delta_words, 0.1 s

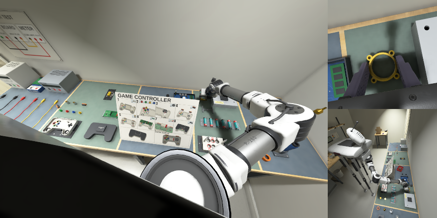R 312 628 583, 4 88 47, 100 0 -9, 49. Base. Head 21 54. Camera 658, 0 80 59, 100 0 0

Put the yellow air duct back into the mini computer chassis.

R left 16 up 39 near 2 tipaway 0 close 6 B500500500
